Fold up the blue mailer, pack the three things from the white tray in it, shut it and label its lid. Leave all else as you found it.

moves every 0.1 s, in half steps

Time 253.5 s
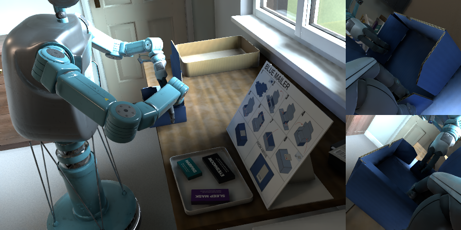C530 R479663536498599512483487598038t515521624i521574624m504575625e450612446 L472661593519598502485500599000t515463624i521452625m503450625e408628659

R500510502490500498500i500495500
R500512502488500498500i500496500
R500512502488500498500i500497501
R500512502488500498500
R500510502490500498500m500499500
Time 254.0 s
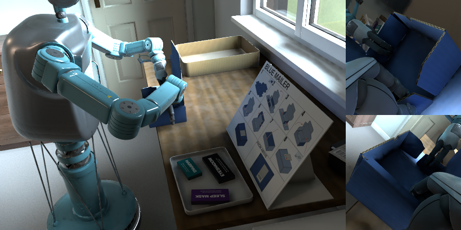C530 R478666536500600502483498599036t515521625i521571625m504573625e453611449 L472661593519598502485500599000t515463624i521452625m503450625e408628659

R500508500492500498500i500498500
R500506500
Ri501499500
hold
hold
Rt500505500i500499500 Li497525485
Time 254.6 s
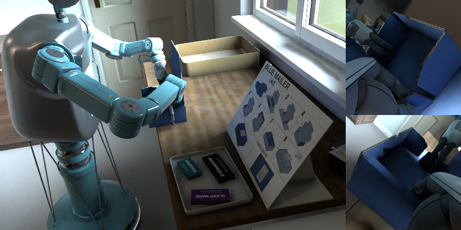C530 R478666536500600500483500599035t515521625i521572625m504572625e453611450 L472661593519598502485500599000t515463624i521452625m503450625e408628659

Ri499500500
Rt500505500
Rt500505500
Rt500505500
Rt500505500i501500500
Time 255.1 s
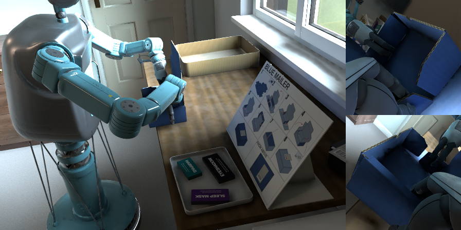C530 R478666536500600500483500599028t515529625i521572625m504572625e453611450 L472662593519598502485500599000t515463624i521452625m503450625e408628659

Rt500504500
Rt500504500
Rt500504500
Rt500504500 Lt506470486i497525485
Rt500505498i499496499m500498499
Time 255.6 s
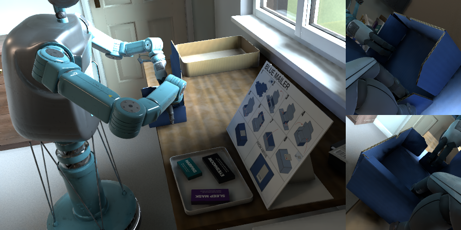C530 R478666536500600500483500599023t515534625i521573625m504573625e453611450 L472662593519598502485500599000t515463624i521452625m503450625e408628659

Rt502517493i499487497m500493498
Rt504529486i499479494m500488496
Rt504531484i499479493m500488496
Rt504528486
Ri500484494
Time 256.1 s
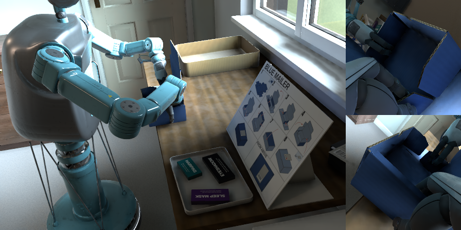C530 R478667535500600500483500599007t515543621i520564624m504565623e453611449 L472661593519598503485500599000t516463624i521452625m503451625e408628659

Rt504524488i500484495m501494498
R501498506502500500500
R501498506504500501500t503524488
R499498504506500501500
R499496504508500502500
R501496504508500502500
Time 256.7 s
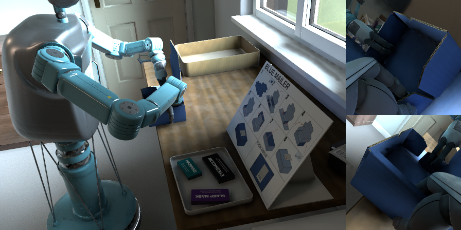C530 R478667535499600503483497599006t516543622i521564624m505565623e452611448 L472661593519598503485500599000t516463624i521452625m503451625e407628659

R501496504506500501500
R501496504506498501500
R499496504506498501500 Lt504469485
R499496504506500501500
hold
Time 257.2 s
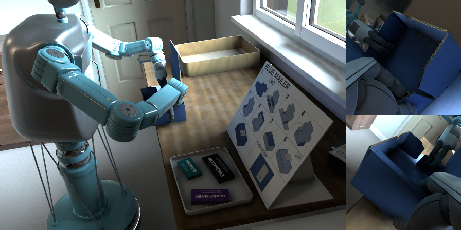C530 R478666535498600507483493598006t516544621i521564624m505565624e451612447 L472661593519598503485500599000t516463624i521452625m503451625e407628659

hold
Rt503522488i499483493m500493497
hold
R501498504
hold
Rt503521489
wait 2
R501498506500500498500
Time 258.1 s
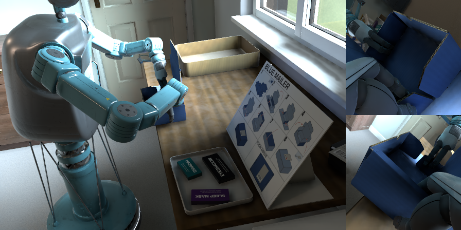C530 R478666535498600507483493598005t515544621i520564624m504565623e451612447 L472661593519598503485500599000t515464624i521452625m503451625e407628659

R501500506498500498500
R501502504496500499500
R501504504492500498500t502520490
R501506504490500498500
R501506504492500498500
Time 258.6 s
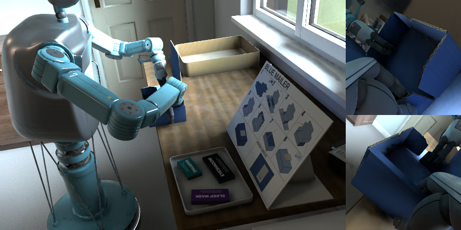C530 R478668535500600501483499599005t515544621i520564624m504565623e452611449 L472661593519598503485500599000t515463624i521452625m503451625e407628659

R500508502492500498500e511492508
R500510502490500498500
R500512500492498498500
R500514500494498501500
hold
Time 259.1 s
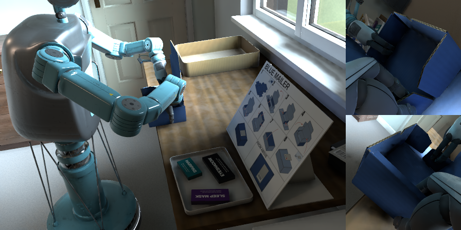C530 R478668535501600496483504598004t515544621i520563623m504564623e454610450 L472662593519598503485500599000t515463624i521452625m503451625e408628659

R500514500496500499500
hold
R500514498
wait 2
Rt501511495i500492497m500497499
Rt500501500i500499500m500499500
Rt500499500i500501500m500501500
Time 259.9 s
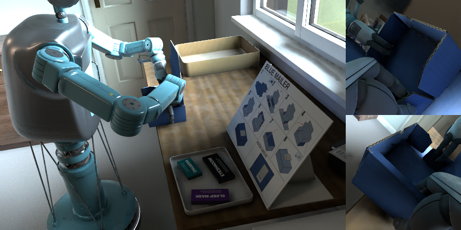C530 R478668535501600496483505598006t515542622i520563623m504564623e455610451 L472662593519598503485500599000t515463624i521452625m503451625e408628659

Rm500501500
R501512496t500501499
R501508496i500501501
R501506496 Lm501507497
R501502496t500502499i500501501
R501498496
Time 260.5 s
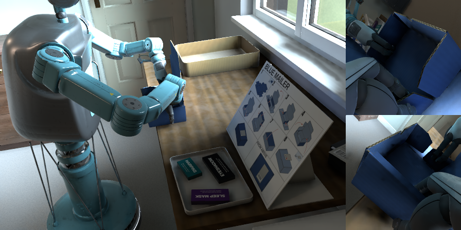C530 R478668535501600495483505598010t515541622i520566624m504566623e455610451 L472661593519598503485500599000t515463624i521452625m504451625e408628659

R502498498t500503500
R502498498t501503499
hold
Ri499497500m500497499
hold
Ri500496499
Rt501503499i501496499m500499500
